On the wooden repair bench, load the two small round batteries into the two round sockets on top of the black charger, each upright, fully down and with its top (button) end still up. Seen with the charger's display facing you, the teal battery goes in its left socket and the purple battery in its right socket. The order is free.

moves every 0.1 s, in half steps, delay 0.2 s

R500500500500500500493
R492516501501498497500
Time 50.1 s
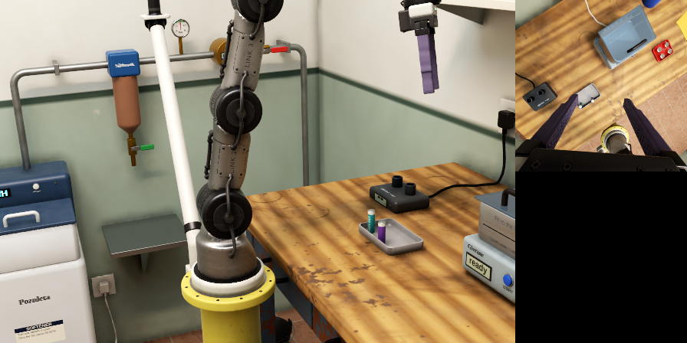C519 R574565538510598483467487406080e498522532

R480538504500494496488
R467560505501490491500
R459580506503488486488
R454588508504484483500
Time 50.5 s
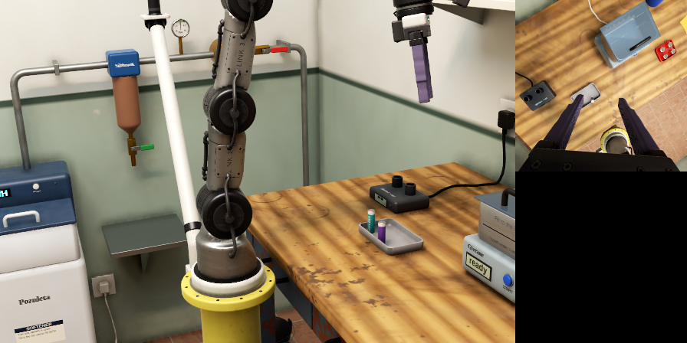C519 R570574538515598484471489405061e490521530

R454590508504482483488
R454588508503480481500
R454588508505480481494
R454590508505480481500
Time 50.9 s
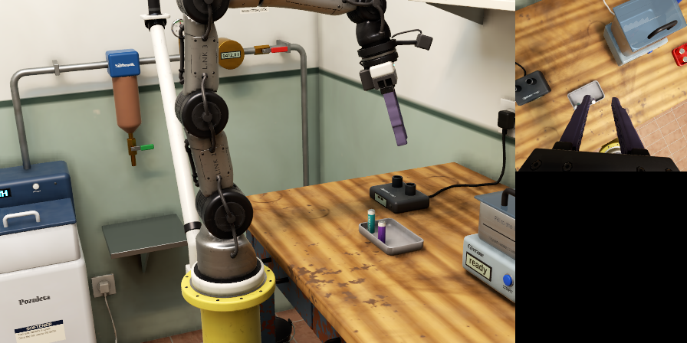C519 R559594540530595489483494402037e472521525

R456590508503482481500
R460586508504484483500
R464582508503486486500
R474568506502490490500e495516493
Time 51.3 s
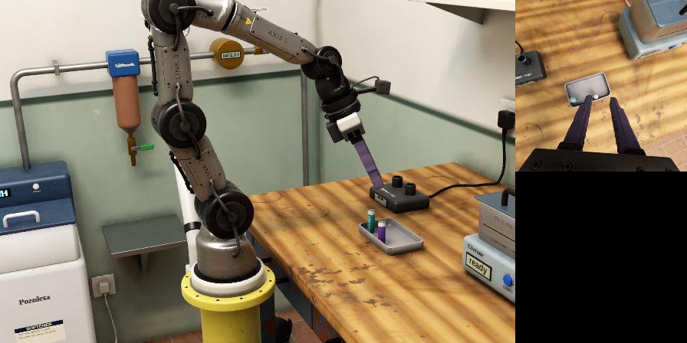C519 R551612541543590496494498400031e463523521

R487548505502492495500
R494528502501496497500
hold
hold
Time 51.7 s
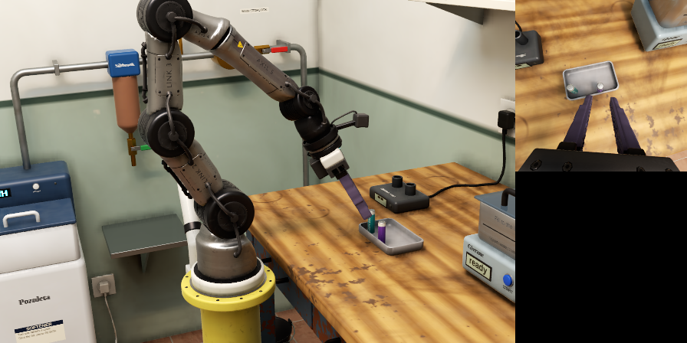C519 R546625543549587501502500400031e462526520

hold
R504502500
R520512502
R535522505
R539528506
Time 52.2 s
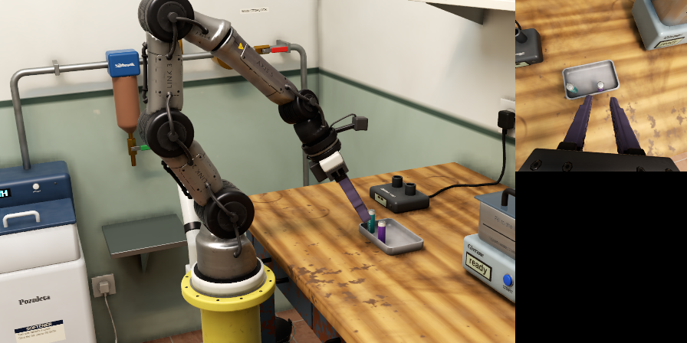C519 R547626543549587501502500400031e465526521

R536530503
R522526502
R507518501
R500508500
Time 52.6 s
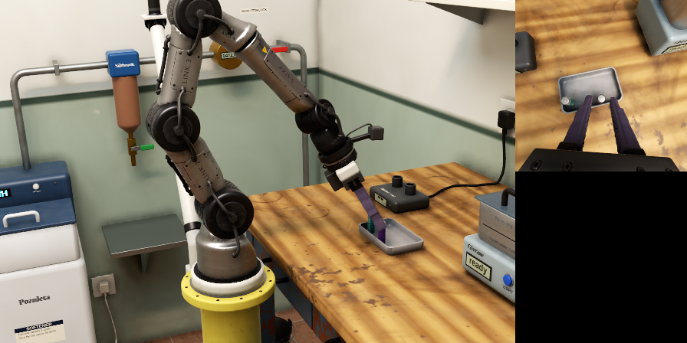C519 R555632544548587501502500400031e476527526

hold
hold
R500500500500500500469
hold
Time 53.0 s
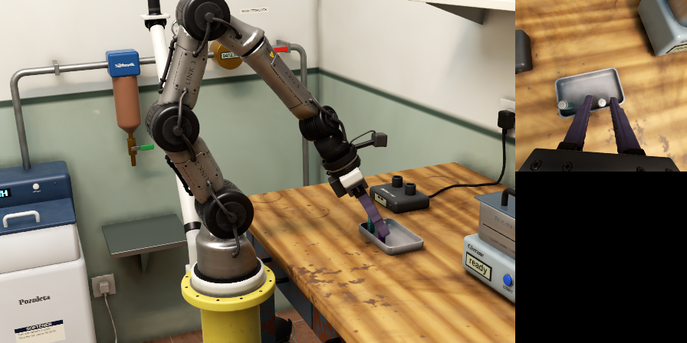C519 R555634544549587501502500400031e476527526

hold
hold
hold
hold
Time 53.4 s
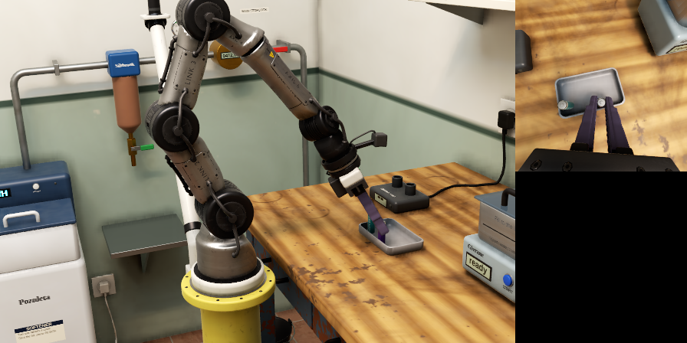C519 R555634544549587501502500400013e476527526

R500476500
R502450504
R511432521500494500500
R520426544500486500500
R531448569500482500500
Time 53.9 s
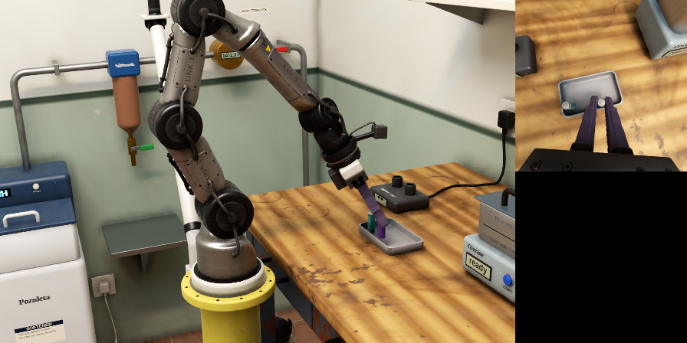C519 R555627545549587501502500400013e472524524

R539478590500478500500
R540494598501476502500
R540500598500476506500
R540502596497476514500
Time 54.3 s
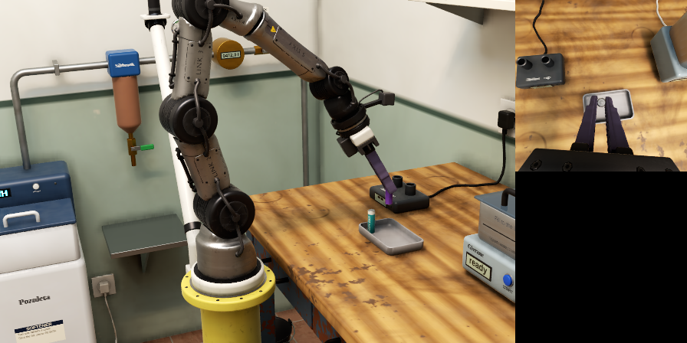C519 R563617561548588508517499401013e481522528

R537504595495478519500
R533510586495480519500
R528512573496484517500
R522510554498492510500
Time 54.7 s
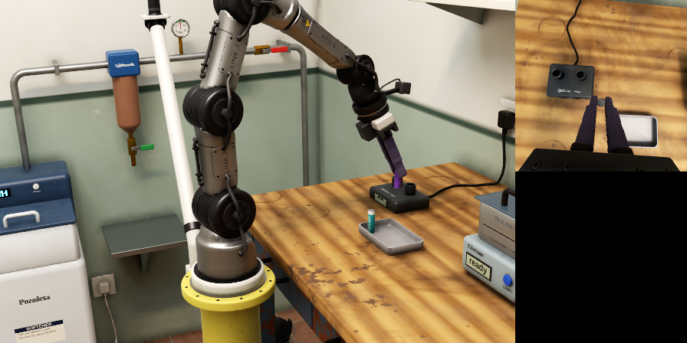C519 R571618583535593512534499406013e499525541

R514508533498498505500
R506504515
hold
hold
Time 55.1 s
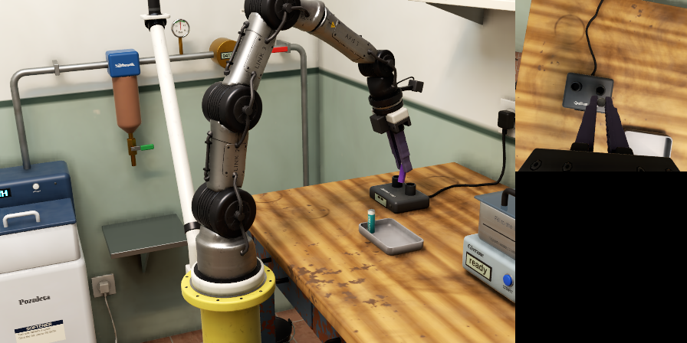C519 R575620593528595511539500408013e506527547

hold
R503500501
R507502501
R510504502
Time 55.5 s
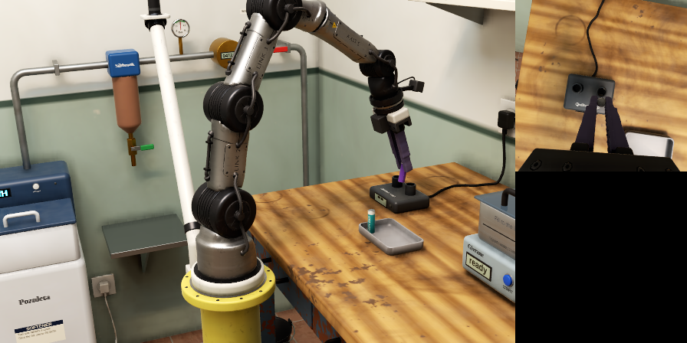C519 R576620593528595512539500408013e506527547

R510502502
R510502502
R510504502
R510504502
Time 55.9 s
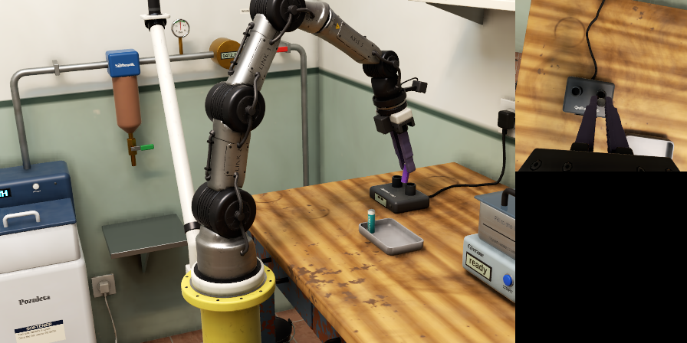C519 R578621594528595512539500408013e508528548

R510502502
R510504502
R508506503
R505506502
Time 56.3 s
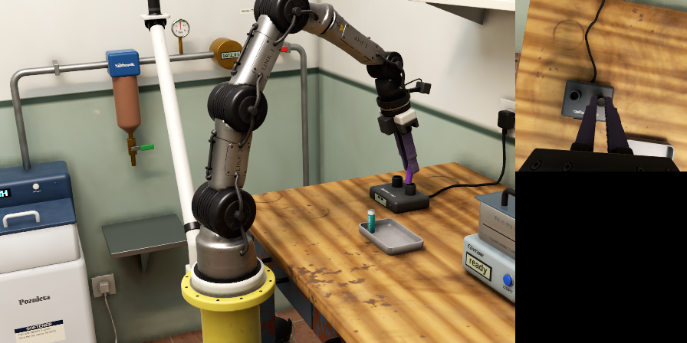C519 R580622594528595512539500408013e510529549

R505506502
R504508500501500497500
R499508498503500492500
R497506499505500487500
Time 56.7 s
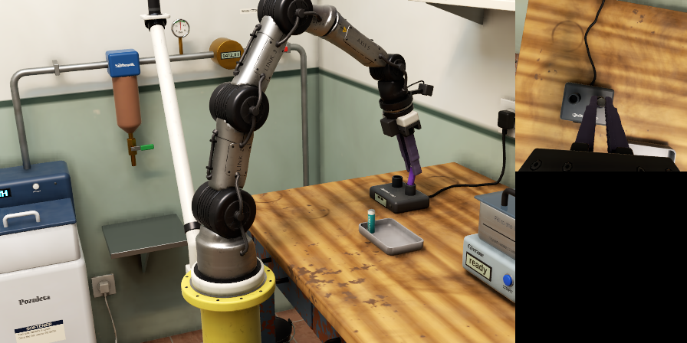C519 R581623595528595512539500408013e511530550

R497508499505500487500
R497506497505500487500
R497504497505500487500
R497504499505500487500
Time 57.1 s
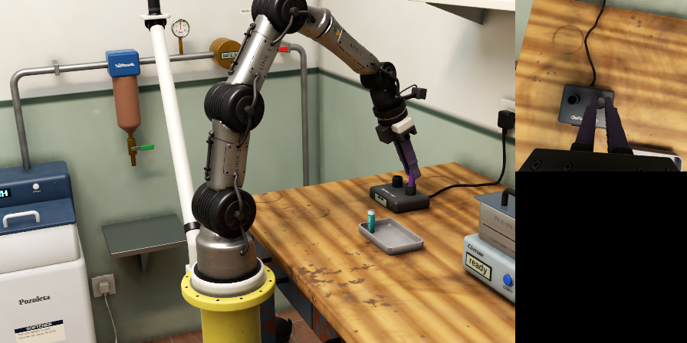C519 R580625594538591516539500408013e507529548

R496508500504500490500
R496508500503498492500
R498508501
R500508500500500500500
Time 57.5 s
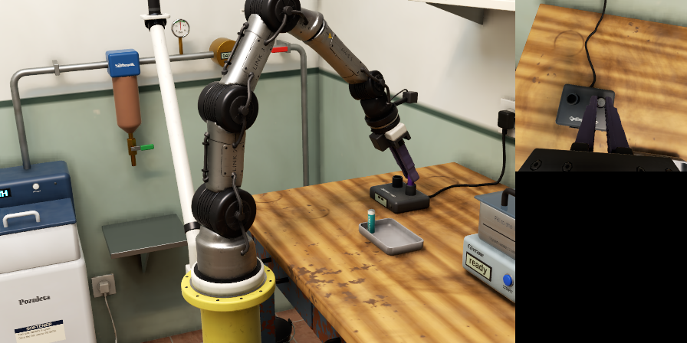C519 R580626594545587520540500408013e505528546

hold
hold
R500500500500500500500
hold
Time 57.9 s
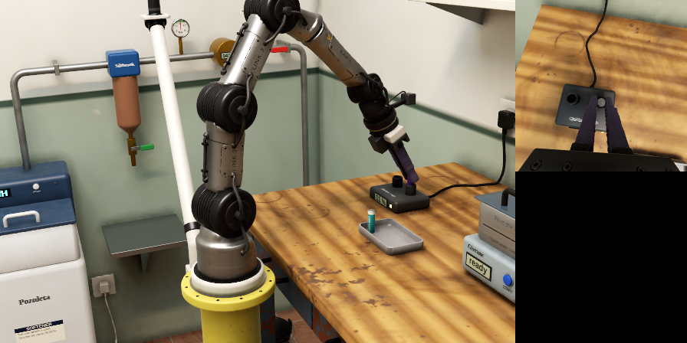C519 R580627594545587520540500408013e505528546

hold
hold
R500500500500500500518
hold
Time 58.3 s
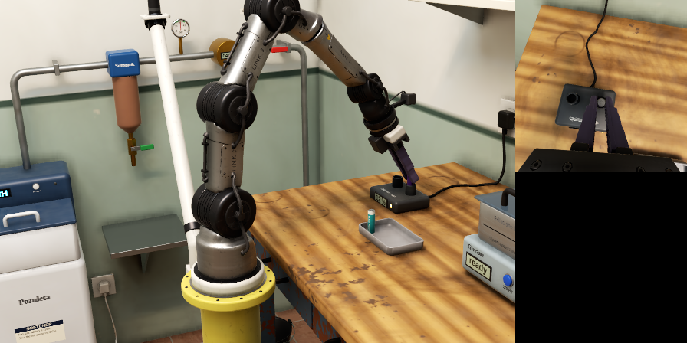C519 R580627594545587520540500408013e505528546

hold
hold
R497492497
R485476489
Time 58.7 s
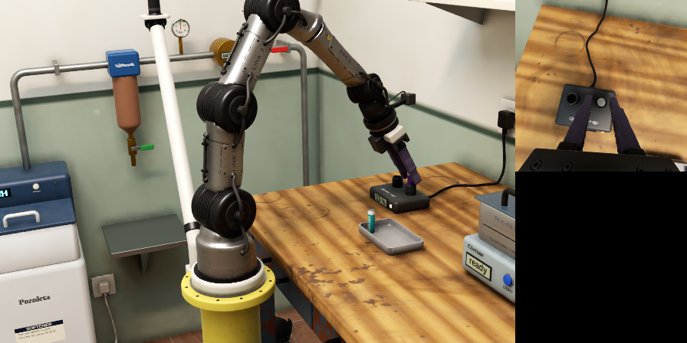C519 R580627594545587520540500408031e505528546

R468462474500502500500
R449464456500506500500
R435478438498510501500
R431496427500512500500
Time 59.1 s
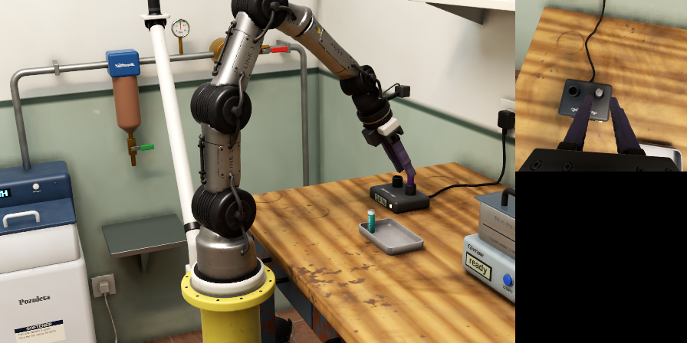C519 R572620589546587519538500407031e496525540

R432510424500512500500
R432516424500512500500
R435516425498512501500
R439514430499510503500
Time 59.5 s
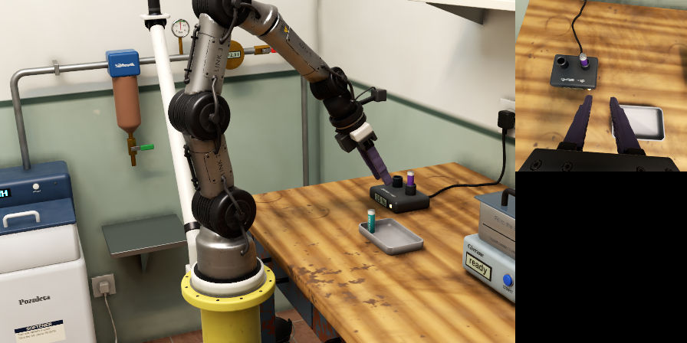C519 R557621572548586515529500404031e480523527

R448512442501508502500
R463508457500506500500
R476506473
hold
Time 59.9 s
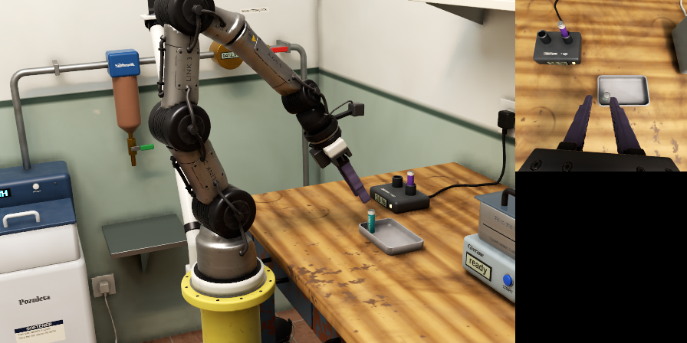C519 R546623559549587512523501403031e467524519

R499500498
hold
hold
R517516504
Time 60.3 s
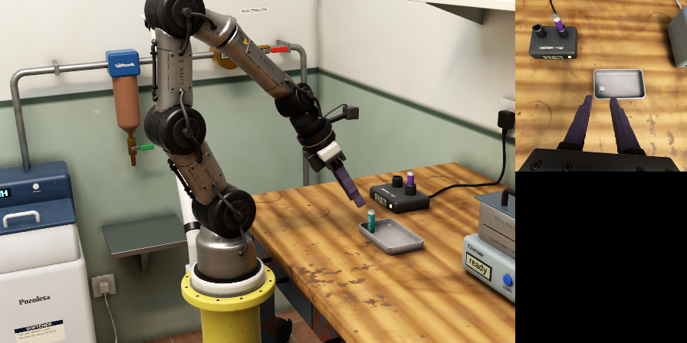C519 R544624557549587512523500403031e466525518

R533530506
R535536507
R531536507
R519530503
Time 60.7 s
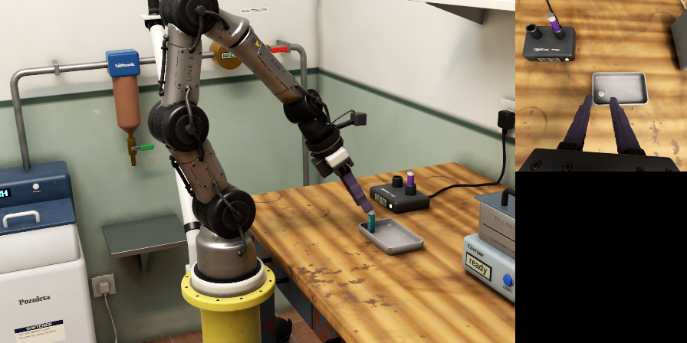C519 R550629559548587512523500403031e474525524

R506522500
R503510501
R500502500
hold
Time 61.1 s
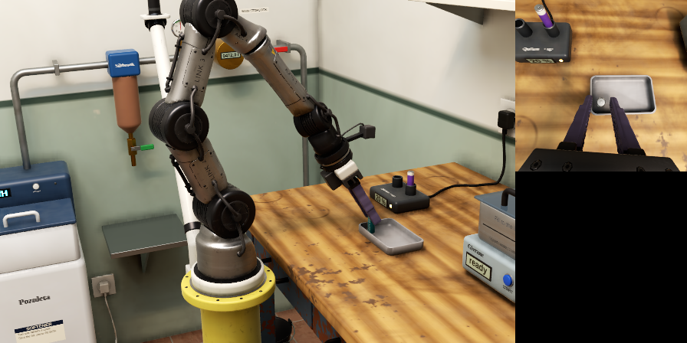C519 R553634559548587512523500403031e479527527

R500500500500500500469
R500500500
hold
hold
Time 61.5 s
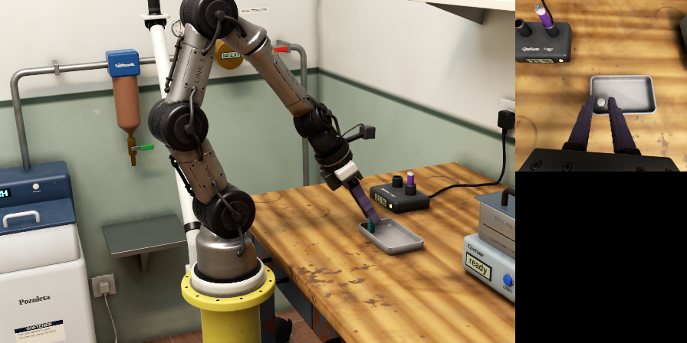C519 R553634559548587512523500403014e479527527

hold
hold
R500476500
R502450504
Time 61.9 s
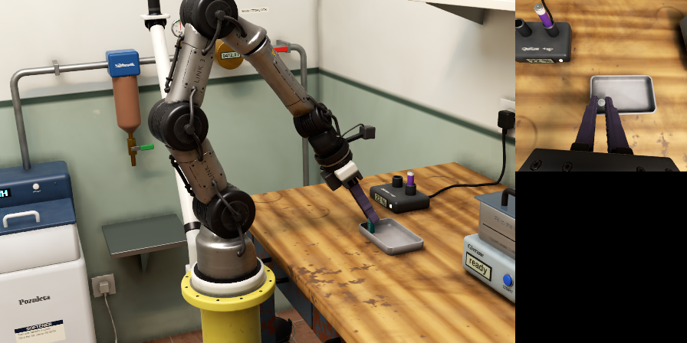C519 R552634559548587512523500403013e479527527

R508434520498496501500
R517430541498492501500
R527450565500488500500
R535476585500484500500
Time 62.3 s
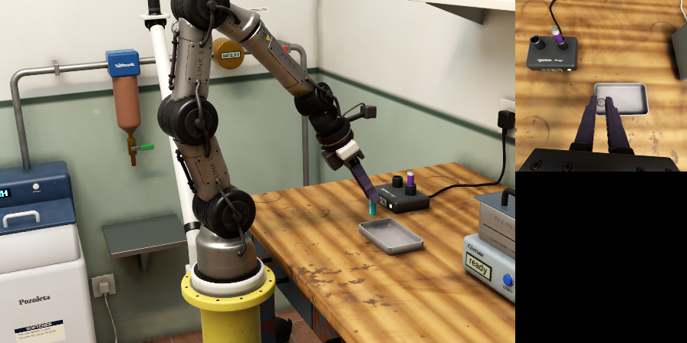C519 R554621564548587512526500403014e475522524

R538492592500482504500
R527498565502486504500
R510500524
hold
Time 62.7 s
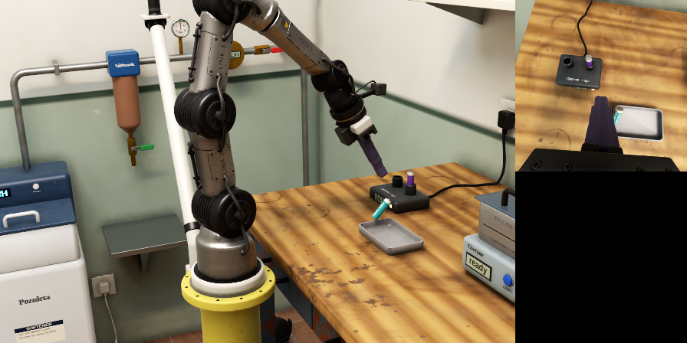C519 R561617581544588517537500407000e486522532

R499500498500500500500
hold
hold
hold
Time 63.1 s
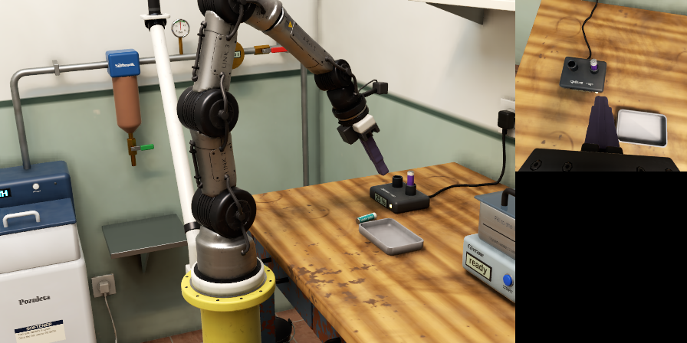C519 R562617581544588518537500407000e486522532

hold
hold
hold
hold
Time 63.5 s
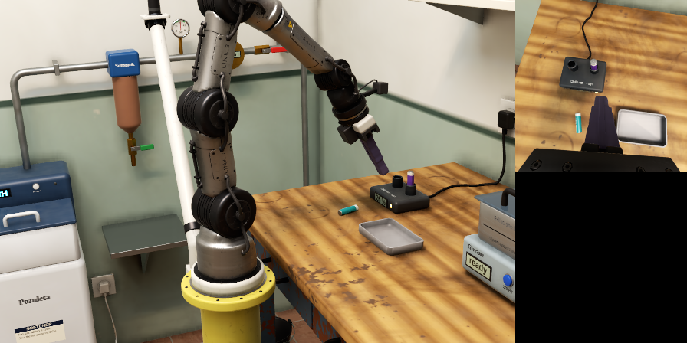C519 R562617581544588518537500407000e486522532

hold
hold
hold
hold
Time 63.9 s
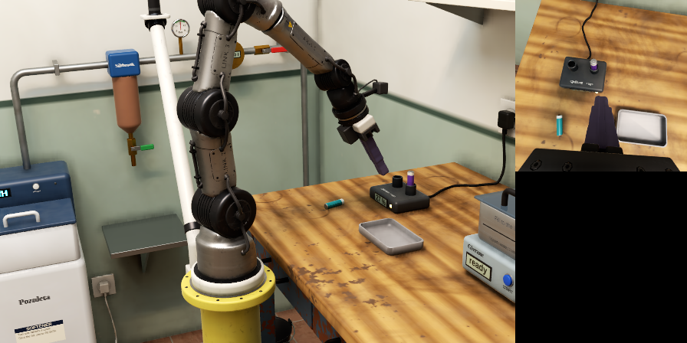C519 R562617581544588518537500407000e486522532

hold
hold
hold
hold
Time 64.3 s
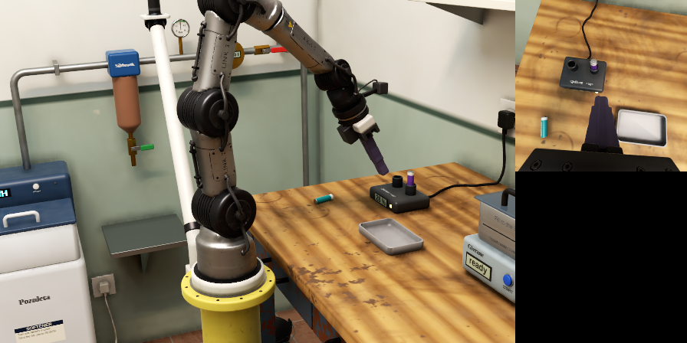C519 R562617581544588518537500407000e486522532

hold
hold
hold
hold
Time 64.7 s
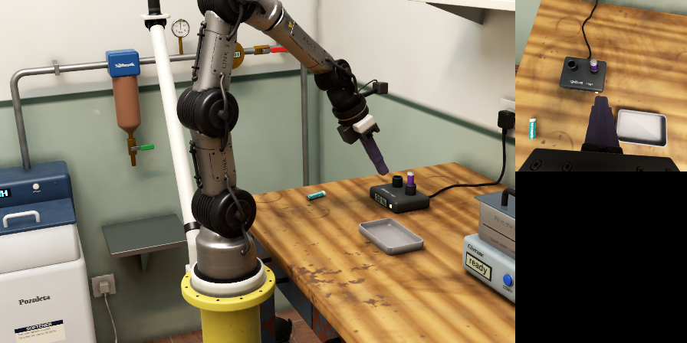C519 R562617581544588518537500407000e486522532

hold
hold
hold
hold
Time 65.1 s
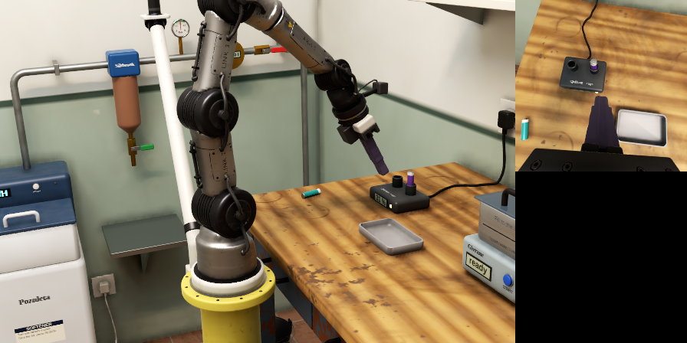C519 R562617581544588518537500407000e486522532

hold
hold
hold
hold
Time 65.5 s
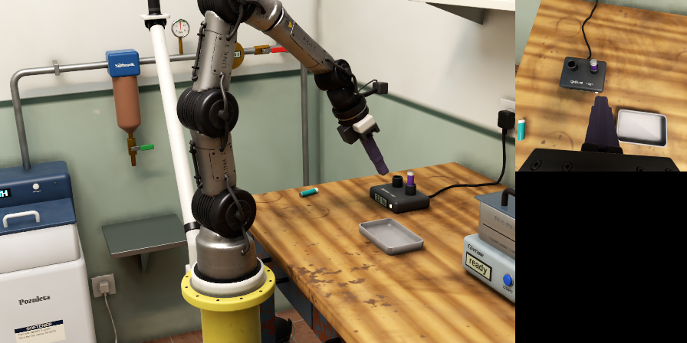C519 R562617581544588518537500407000e486522532

hold
R483506518496498510510
R468510537489498522514
R461512542485496528500
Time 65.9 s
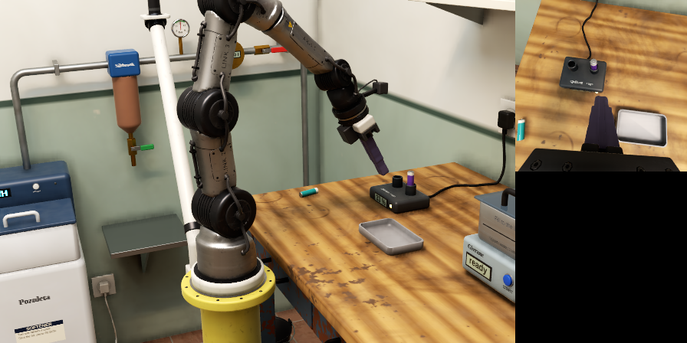C519 R560618583541589517538500407005e487522533

R458512541484494530507
R460510540483494533500
R463510537483496533506
R464510534485496532500
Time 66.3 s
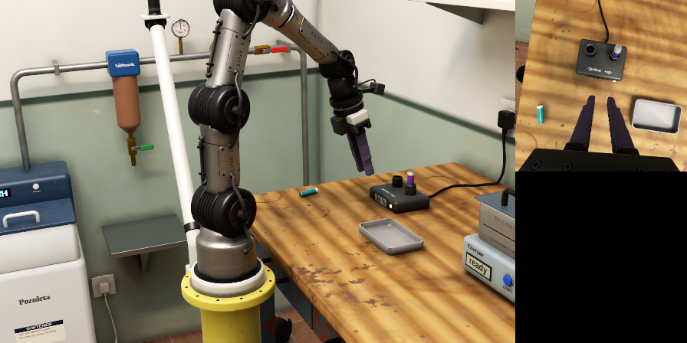C519 R551620592520598506541498409021e495523542

R466508533485496532505
R467506531485496532500
R465508532483494533500
R465508532483494531500
